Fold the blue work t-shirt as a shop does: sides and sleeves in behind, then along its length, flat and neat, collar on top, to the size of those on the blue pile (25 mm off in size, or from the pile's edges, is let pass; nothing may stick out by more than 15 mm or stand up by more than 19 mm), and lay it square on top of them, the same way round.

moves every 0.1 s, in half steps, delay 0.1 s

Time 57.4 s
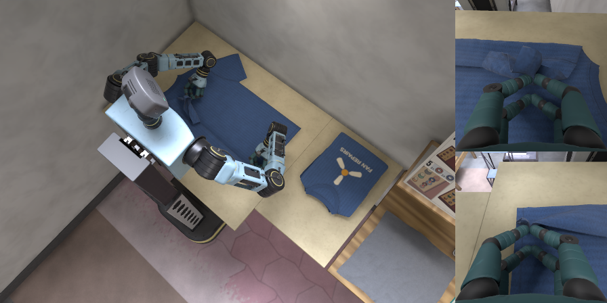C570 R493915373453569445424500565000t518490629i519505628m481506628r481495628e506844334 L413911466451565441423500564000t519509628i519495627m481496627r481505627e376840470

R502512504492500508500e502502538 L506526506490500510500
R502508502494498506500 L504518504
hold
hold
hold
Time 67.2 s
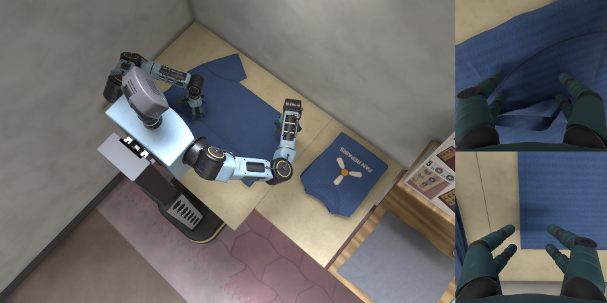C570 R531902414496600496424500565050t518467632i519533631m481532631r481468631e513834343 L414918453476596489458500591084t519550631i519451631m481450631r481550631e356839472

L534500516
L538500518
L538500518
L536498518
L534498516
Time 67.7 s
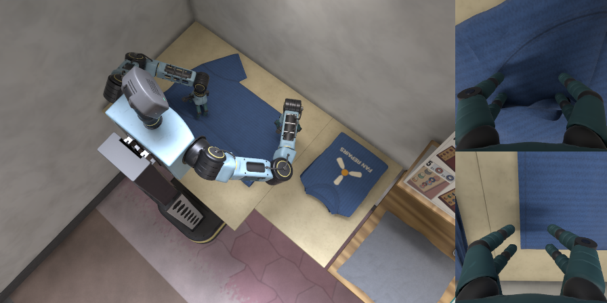C570 R531902414496600496424500565050t518467632i519533631m481532631r481468631e513834343 L421919456476596489458500591084t519550631i519451631m481450631r481550631e362840471

L534498514
L530498514
L528500514
L524500512
L522500510
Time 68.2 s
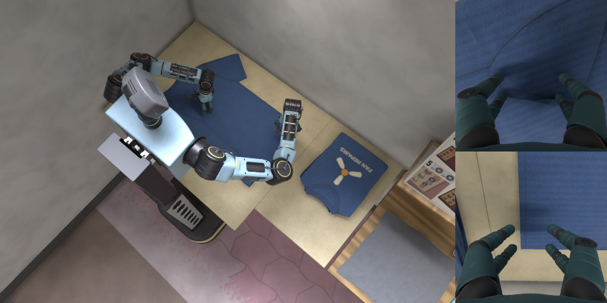C570 R531902414496600496424500565050t518467632i519533631m481532631r481468631e513834343 L427919459476596489458500591084t519550631i519451631m481450631r481550631e368841471

hold
L508498504
hold
hold
hold
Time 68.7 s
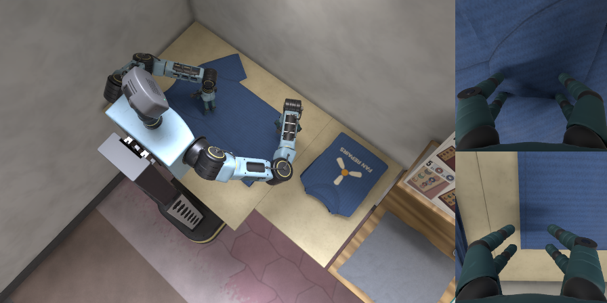C570 R531902414496600496424500565050t518467632i519533631m481532631r481468631e514834343 L430918460476596489458500591084t519550631i519451631m481450631r481550631e371841471

L508500502
L520498504502500498500
L530498508502500496500
L532496512502498494500
L532496518502498494500
L528494522504498492500r500499500
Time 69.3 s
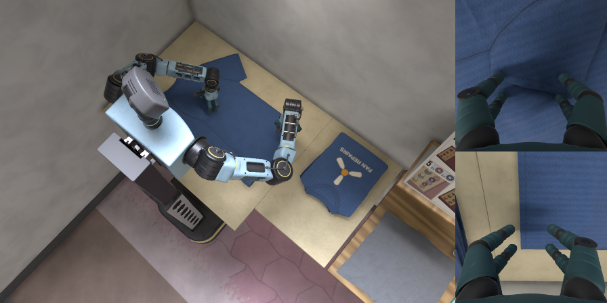C570 R531902414496600496424500565050t518467632i519533631m481532631r481468631e514834343 L435918462478597490457500590084t519550631i519451631m481450631r481550631e374841470

L528490528504496492500t500495500i500507500m500507500r500492500
L526484532506494490500t500497500i500503500m500503500r500497500
L522474538506490488500t500490500i500516500m500516500r500484500
L520464544508488486500t500497500i500502500m500502500r500498500
L518458548510484484500t500490500i500515499m500515499r500484499
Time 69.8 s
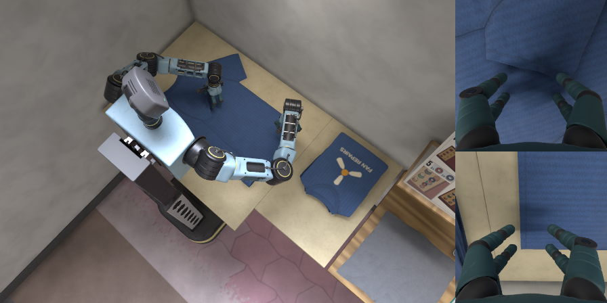C570 R531902414496600496424500565050t518467632i519533631m481532631r481468631e514834343 L440916468484598492454500589069t519544631i519458632m481458632r481542631e376840471

L519456552510482482500t500499500i500498500m500498500r500502500
L517460552510482482500
L517466552510482484500t500501500i500496500m500496500r500505500
L517472552510484484500
L517474552512484486500t500500499
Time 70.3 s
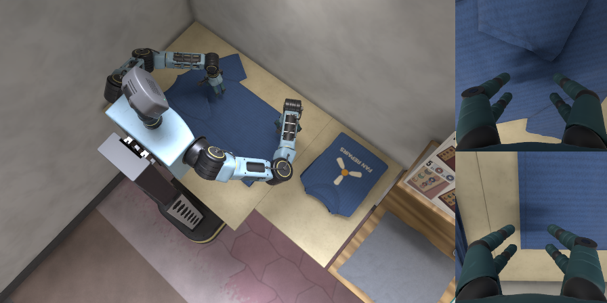C570 R531902414496600496424500565050t518467632i519533631m481532631r481468631e514834343 L444908478496600497444500583065t519541631i519460632m481460632r481540631e372837474

L517476552512484486500t500493499i500512499m500511499r500488499
L517478552512484486500t500496500i500503500m500503500r500496500e496484510
L517480552512484486500t500489499i500516498m500516498r500484498
L517480552512484486500t500499500i500499500m500499500r500501500
L515484552512484486500
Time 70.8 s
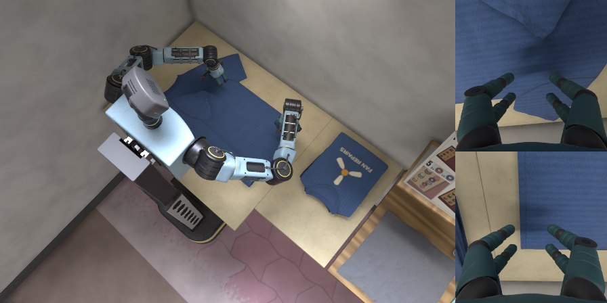C570 R531902414496600496424500565050t518467632i519533631m481532631r481468631e514834343 L448904489505600505435500576048t519533631i519469631m481469631r481531631e371834475

L515484554512484486500t500502501i500496501m500496501r500504501
L515486554514484486500i500498500m500498500
L515488554514484486500i500501500m500501500r500499500
L513492554514484488500t500495499i500508499m500508499r500492499
L513494552514486488500t500499500i500501500m500501500r500499500
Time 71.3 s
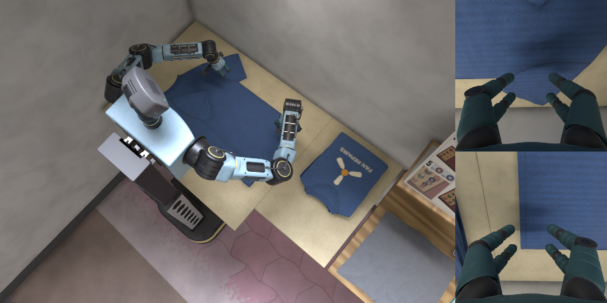C570 R531902414496600496424500565050t518467632i519533631m481532631r481468631e514834343 L452901500513598514427500569052t519534631i519466631m481466631r481534631e371833476

L508496538510490492500t500499500
hold
L500498508
hold
hold
hold
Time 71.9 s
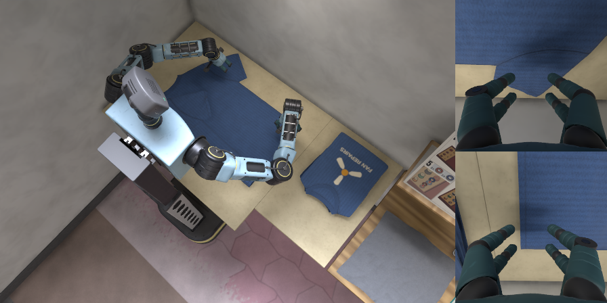C570 R531902414496600496424500565050t518467632i519533631m481532631r481468631e514834343 L453901506516597520424500565049t519533631i519468631m481467631r481533631e371833476

hold
R498498500 L498498498
Re504504502 Le500506502
Re506510500 Le500512504
Re508518498 Le498518506
R498496498e506522498 Le498522508
Re506528498 Le498526508
Re508532498 L498496500e498530508
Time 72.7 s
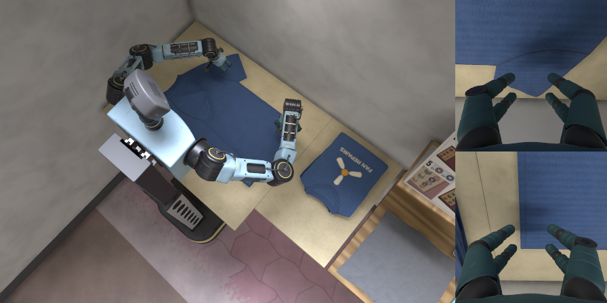C570 R531902414496600496424500565050t518467632i519533631m481532631r481468631e515836342 L453901506516597520424500565049t519533631i519468631m481467631r481533631e370835477

Re508534498 Le498532508
Re508536500 Le498534508
Re508536500 Le498534508
Re508538502 Le500536508
Re508538502 Le500536508
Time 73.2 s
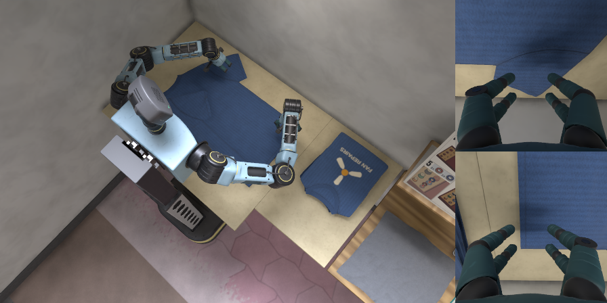C570 R531901414496600496424500565050t518467632i519533631m481532631r481468631e516843341 L453900506517597520424500565049t519533631i519468631m481467631r481533631e369841479

Re508538504 Le502536508
Re508538504 Le502536508
Re508540504 Le502536508
Re508542506 Le502538508
R498500500e508542506 Le504538508
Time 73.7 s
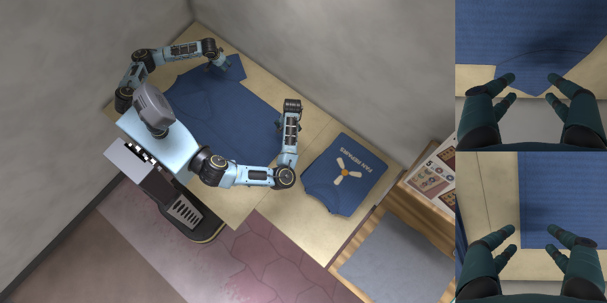C570 R531901414496600496424500565050t518467632i519533631m481532631r481468631e518850341 L453900506517597520424500565049t519533631i519468631m481467631r481533631e369848480

Re508542508 Le504540508
Re506538508 L500500498e506536506
R498500498e504532506 Le506530504
Re502526506 Le506522504
L498500500
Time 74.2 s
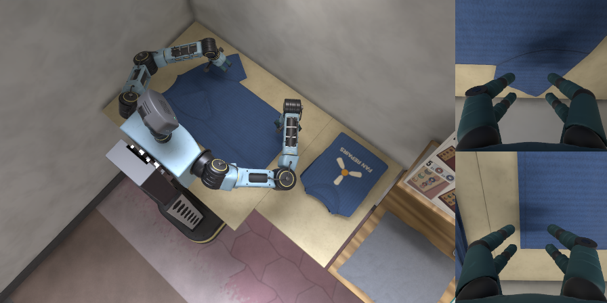C570 R531902414496600496424500565050t518467632i519533631m481532631r481468631e519858342 L453901506517597520424500565049t519533631i519468631m481467631r481533631e369855482

Re502512506 Le504512502
hold
hold
L498500498
hold
